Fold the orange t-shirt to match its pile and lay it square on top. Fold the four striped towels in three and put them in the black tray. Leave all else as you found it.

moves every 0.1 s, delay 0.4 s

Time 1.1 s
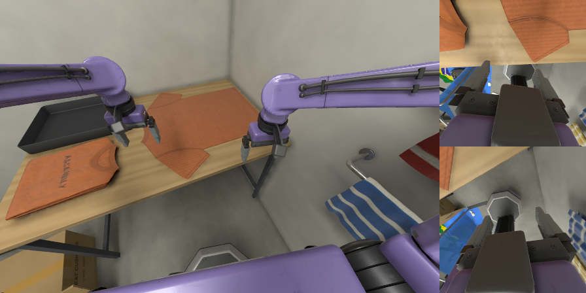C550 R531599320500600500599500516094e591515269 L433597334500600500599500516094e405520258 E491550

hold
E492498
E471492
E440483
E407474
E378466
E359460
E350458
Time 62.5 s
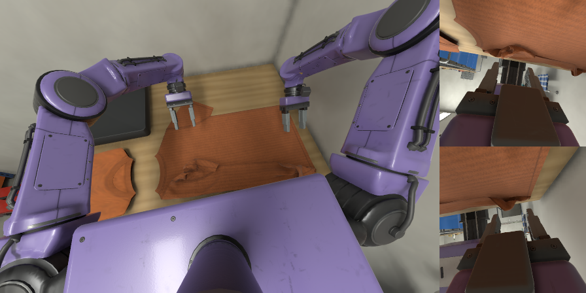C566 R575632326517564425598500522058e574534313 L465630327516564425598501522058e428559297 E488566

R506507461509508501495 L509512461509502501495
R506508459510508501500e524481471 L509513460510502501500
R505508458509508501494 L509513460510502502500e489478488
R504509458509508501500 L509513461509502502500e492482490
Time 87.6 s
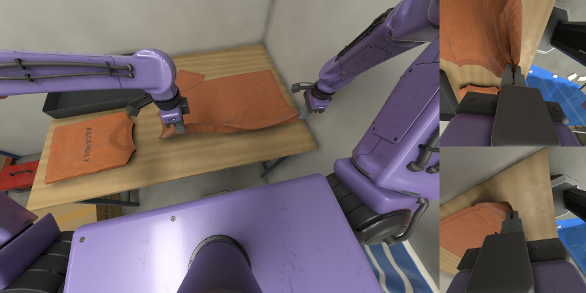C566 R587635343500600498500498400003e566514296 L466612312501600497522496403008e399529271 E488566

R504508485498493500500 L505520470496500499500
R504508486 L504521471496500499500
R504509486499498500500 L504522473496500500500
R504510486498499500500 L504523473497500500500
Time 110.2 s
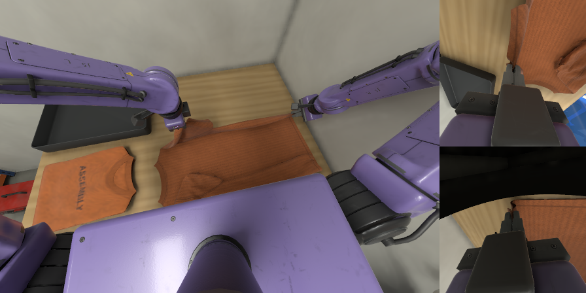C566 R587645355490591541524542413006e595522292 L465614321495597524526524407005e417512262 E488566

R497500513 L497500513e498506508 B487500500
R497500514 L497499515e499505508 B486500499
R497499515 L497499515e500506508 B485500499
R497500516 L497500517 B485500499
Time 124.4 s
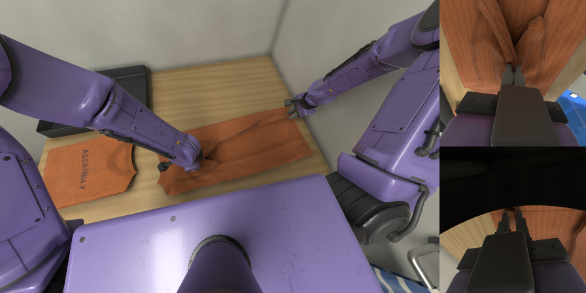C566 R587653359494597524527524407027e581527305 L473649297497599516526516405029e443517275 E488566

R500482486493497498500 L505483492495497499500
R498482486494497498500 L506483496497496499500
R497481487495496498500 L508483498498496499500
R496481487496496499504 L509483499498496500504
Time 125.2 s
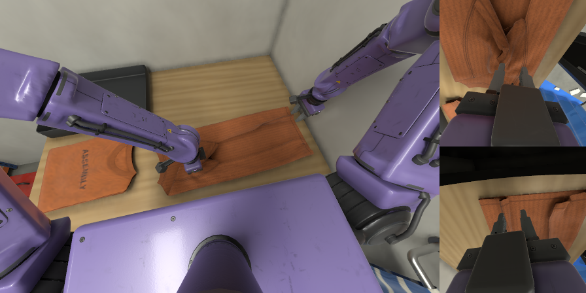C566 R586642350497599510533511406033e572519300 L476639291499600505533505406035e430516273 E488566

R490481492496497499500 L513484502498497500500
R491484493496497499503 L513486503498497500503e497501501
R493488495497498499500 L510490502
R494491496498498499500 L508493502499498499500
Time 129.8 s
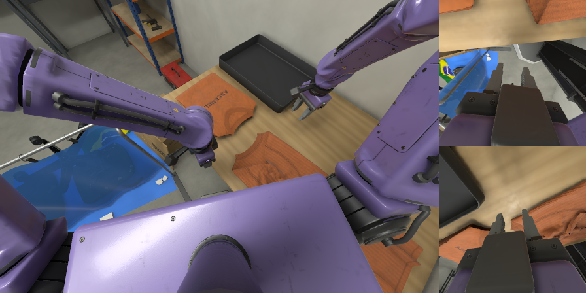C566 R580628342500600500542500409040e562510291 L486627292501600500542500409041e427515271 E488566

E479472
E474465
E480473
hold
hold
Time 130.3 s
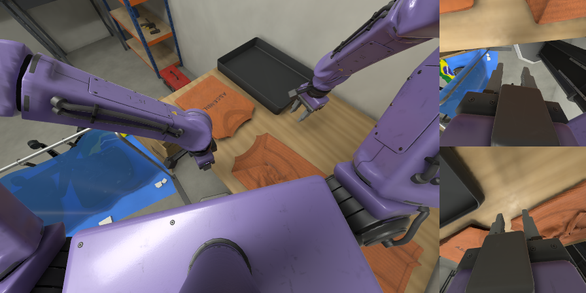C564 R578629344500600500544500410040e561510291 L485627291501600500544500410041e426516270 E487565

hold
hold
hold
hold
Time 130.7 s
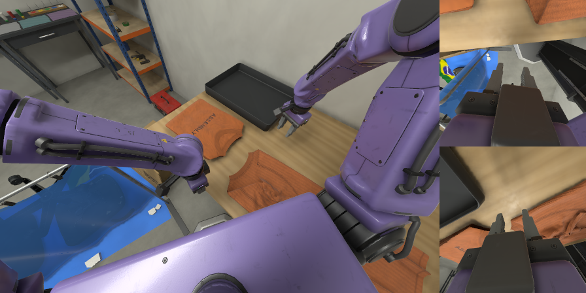C558 R569630348500600500551500414040e556512295 L480629288501600500551500414041e424518262 E482558

R496502497500498500500 L505503500500498500500
R492505495500496500500 L512506500499496500500
R487509491499494499500 L520510500499494499500
R483513488499492499500 L527513500499492499500
R478516485499490499500 L533516501499490499500
R475516484499489499500 L536518500498489498500e533512516
R482511488499492499500 L526513500e512517518
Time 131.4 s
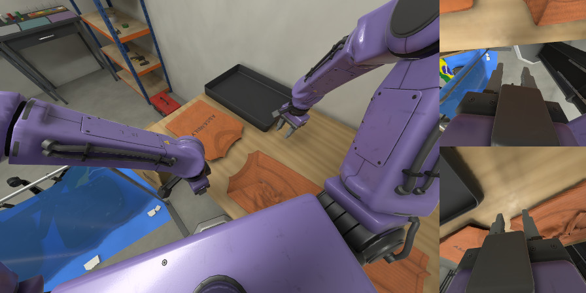C558 R567631347500600500553500415040e556512295 L482630288501600500553499415041e426518263 E482558

Le489521520
R498501498 Le473524520
Le470528520
L500500500500499500500e470532519
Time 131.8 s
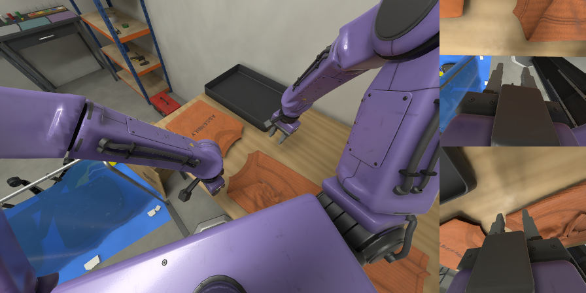C558 R560637342501600499563498422040e552513296 L493636289502600498563497422041e438521268 E482558

R499501500 L502501500e474534518
R491506494499496500500 L514507501500495500500e495528517
R481512488499492499500 L527514501499492499500e519520515
R477516484499489499500 L535517500499490499500e531517514
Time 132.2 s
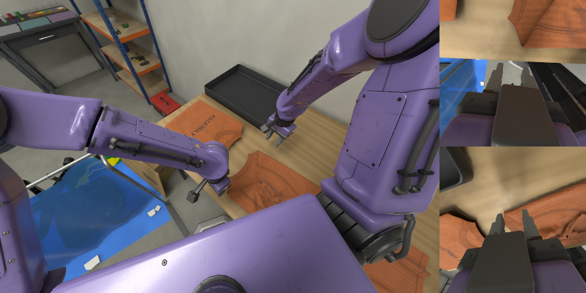C558 R558638341502600498565497424040e551513296 L496637289503600497564496424041e432529275 E482558

R479516485499490499497 L534516500499490499500e529517511
R483512488499492499500 L527513500499492499500e522514508
R487508491499494500500 L519510500499494499500
R492504494 L510505500
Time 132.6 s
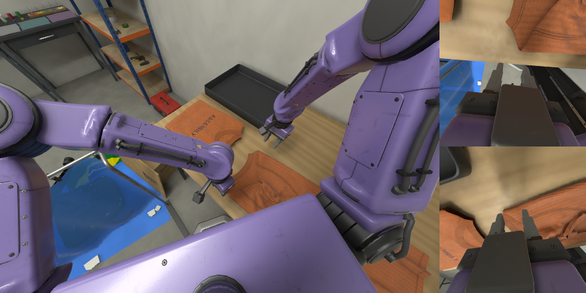C558 R555640339502600498569497427040e549513296 L501640289503600497569495427041e429540282 E482558

L504502500500498499500
R499501499
R499500500500500500500
hold
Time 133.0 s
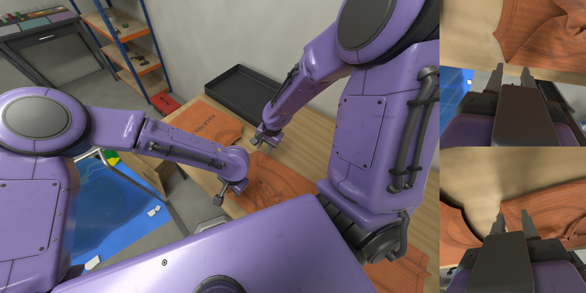C558 R548645334504600497576495435037e544515298 L511645289505600495576494435041e438545285 E482558

hold
hold
R501502500 L501502500
R501505501 L501505501
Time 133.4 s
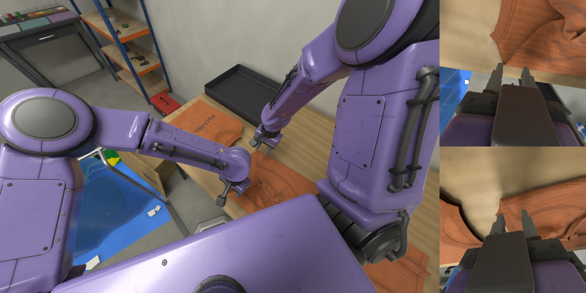C558 R547646333504600497577495436037e544515298 L513646289505600495577493437041e439546285 E482558

R501510501 L501510501
R501513501 L501513501
R501516501 L502516501
R501518501 L502518502
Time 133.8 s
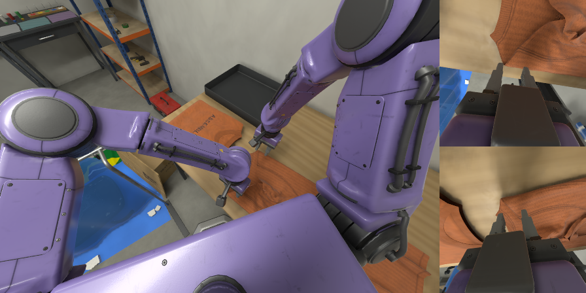C558 R547646333504600497577495436037e544515298 L513646289505600496577493437041e439546285 E482558

R501518500 L503517502e506512504
R501516501 L502516502e505512504
R500512501 L502512501
R500508500 L501509501
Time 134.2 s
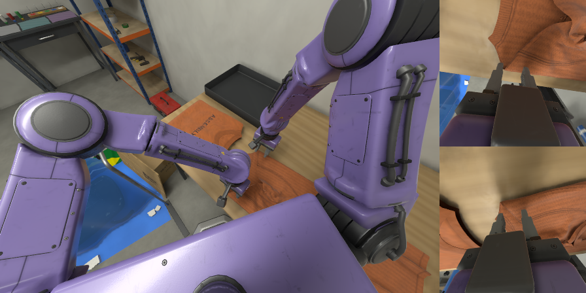C558 R547651334504600496577495436037e544518302 L513651290505600495577493437041e441548286 E482558

R500504500
hold
R500500500 L500500500500501500497
hold
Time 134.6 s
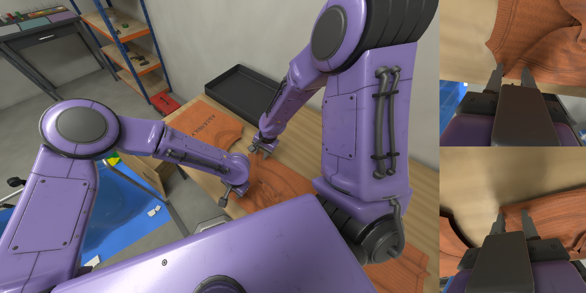C558 R547657334504600496577495436037e544523307 L514657290505600495577493437041e443552287 E482558

hold
hold
hold
hold
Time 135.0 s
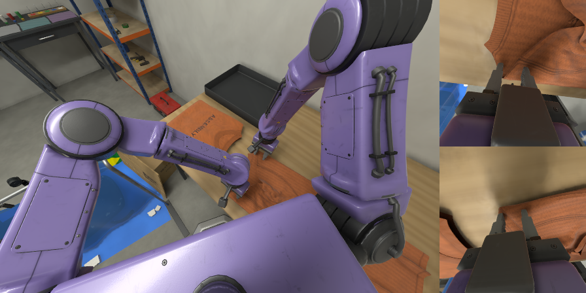C558 R547658334504600497577495436037e544524308 L514658291505600495577493436041e444553288 E482558

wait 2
R500501500 L500501500
R500502500 L500502500
R500503500 L500503499
R500503500 L500503499
R500503500 L500503500
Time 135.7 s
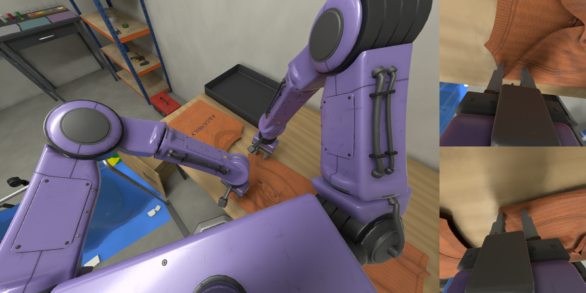C558 R547658334504600497577495436037e544524308 L514658291505600495577493436038e444553288 E482558

L500503500
R500502499 L500503500
R500503499
L500502500
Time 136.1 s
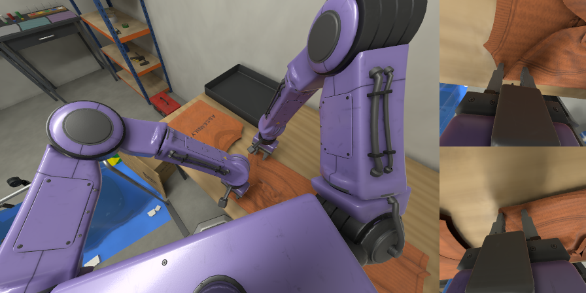C558 R547659334504600497577495436037e544524308 L514659290505600495577493436038e444553288 E482558

R500502500 L500502500
hold
L500502500
hold
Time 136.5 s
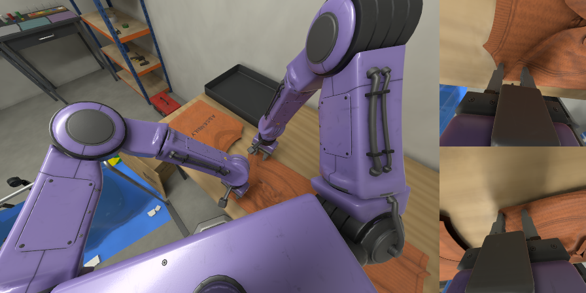C558 R548659334504600497577495436037e544525309 L514660291505600495577493436038e444554288 E482558

R500502500
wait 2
R500502500500500500495 L500502500500500500494
R501502500 L501502499
R502502499500500500492 L502502498500500500490
R503501498 L503502498
R503502498500500500494 L503502498500500500493
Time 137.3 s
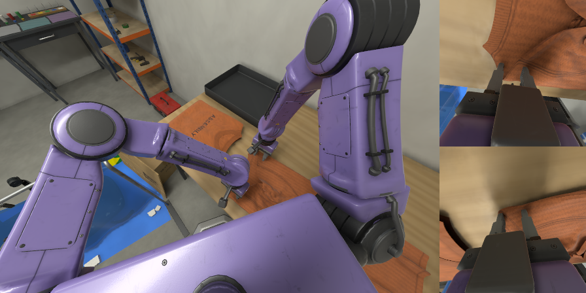C558 R548660334504600497577495436037e544525310 L514660291505600496577493436038e445554288 E482558

R503502498 L503502498
R503502498500500500494 L503502498500500500494
R503502498 L503502498
R503502498499500500493 L503502498500500500494
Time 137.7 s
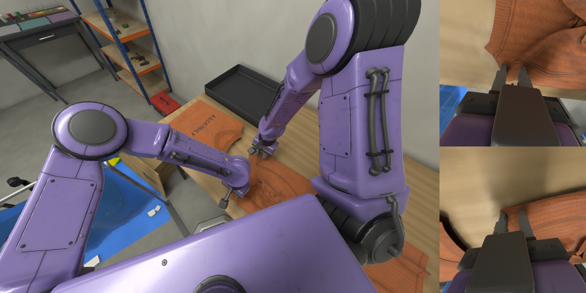C558 R548660334504600497577495436021e544525309 L515660290505600496577493436021e446554288 E482558

R503502497 L503502498
R503502498500500500497 L503502498500500500496
R504502497 L503502497
L503502497
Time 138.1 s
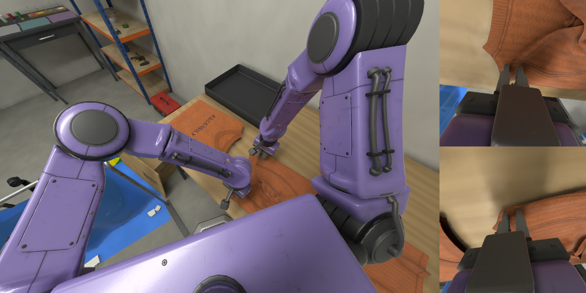C558 R549660333504600497577495436010e545525309 L516660289505600496577493436011e447554288 E482558

R504502497 L503502497
L503502498
R503502498
L502502499
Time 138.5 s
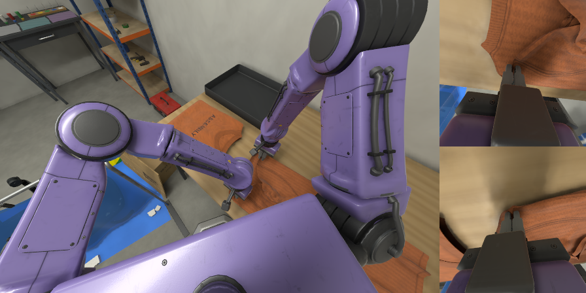C558 R550660332504600497577495436006e546525309 L517660289505600496577493436006e447554288 E482558

hold
R501503499
hold
hold
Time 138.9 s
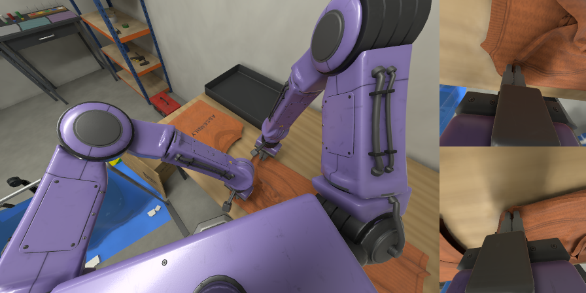C558 R551660332504600497577495436006e546524309 L518660288505600496577493436006e448554288 E482558

R501499500500500501500 L501499500500500501500e500501500
R501494501501499502500 L501494501501500502500e499500500
R501487502502499503500 L500487503503500504500e498499500
R500480504503500504495 L499480504504499505495e497498500
R498475506503500505500 L499475505504499506500e497495499
R497472507504500506500 L498472507505500506500e500490497
R497471509504500506500 L497471510505500506500e502484494
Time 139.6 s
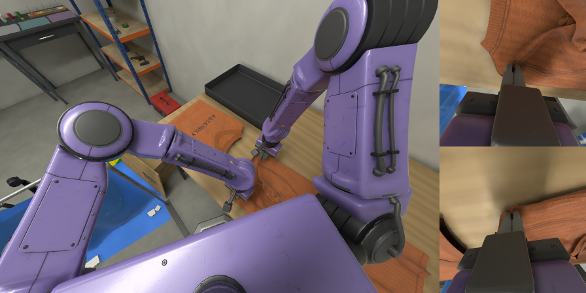C558 R551659332503600498577496437005e547523308 L518659288504600497577494436005e448553288 E482558

R497472511505500506500 L496472511505500506500e502482493
R496472513504500506500 L495472513504500506500
R493472514504500505500 L494472514504500506500
R492473516504500505500 L492473515504500506500
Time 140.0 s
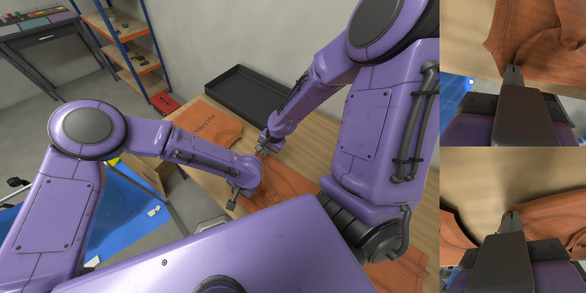C558 R550649334496600503577505437003e556515300 L517649290496600503577505436003e447550287 E482558

R492474517505500505500 L491474516505500505500
R492476517505500505500 L491476516504500505500e498488494
R492479515504500505500 L492479516504500505500e498491496
R493484513 L494485513
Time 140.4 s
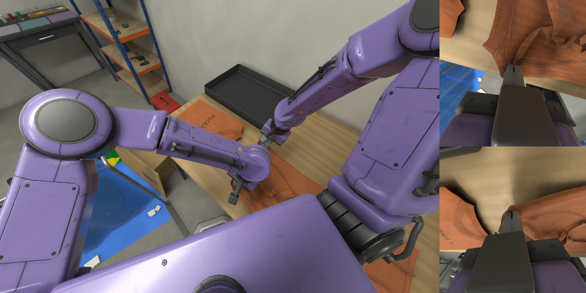C558 R548638339489599508577514437003e561511292 L515638295489599508576514437003e447543284 E482558

R495489510502500503500 L495489509502500503500
R497494506 L497495505
hold
L500500500
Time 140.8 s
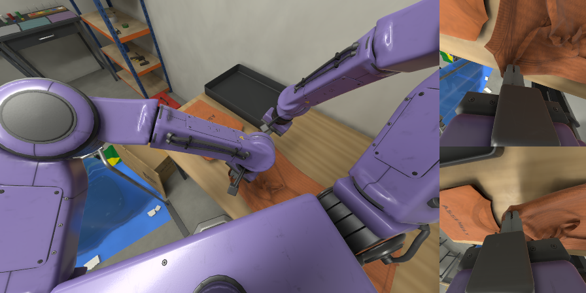C558 R546630344483598513576521438003e564509288 L512630301484598513576521438003e447540282 E482558

hold
hold
hold
hold
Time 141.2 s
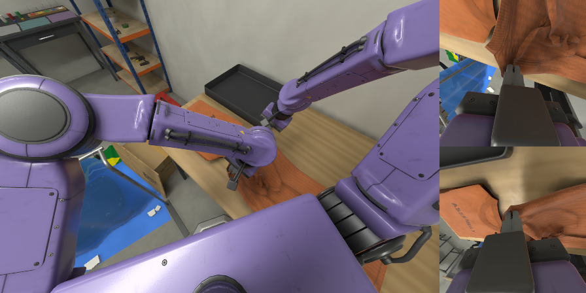C558 R544627347481597515575524439003e565509287 L511628303481597515575524438003e447538281 E482558

R499499500 L499499500
R498496503501501501500 L498496503501500501500
R496491507502501502500 L496491507502500502500
R493485512503500503500 L493485512503500503500
R490480516504500504500 L491479516504500504500
R488475521505500505500 L487474521505500506500
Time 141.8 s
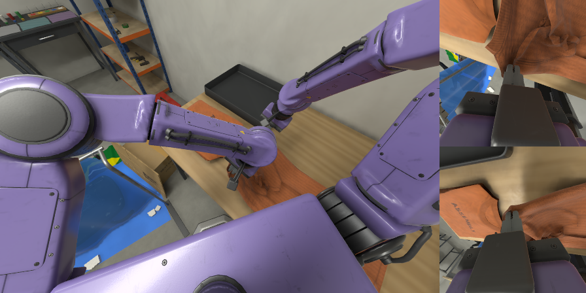C558 R544628347481597515575524439003e565509287 L511628303481597515575524438003e447538281 E482558

R486472524505500506500 L485471524505500507500e497489493
R484470526506500507500 L484471525506500507500e496491494
R483470526506500507500 L483471525506500507500
R482471525506501507500 L482472525506500507500
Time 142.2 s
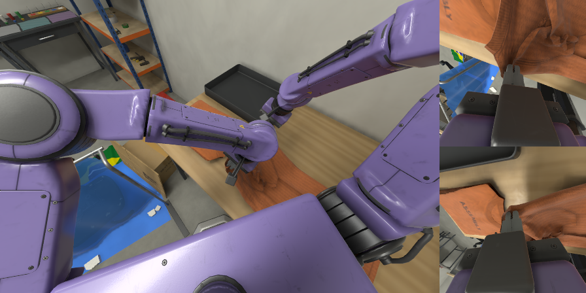C558 R542623351478596518574529439003e566508286 L509623307478596518574528439003e446535280 E482558

R481472525506500507500 L481472525506500507500
R480473525506500507500 L480473525506500507500
R479474525506500507500 L479473525506500507500e496493495
R478475525506501507500 L479474525506500507500
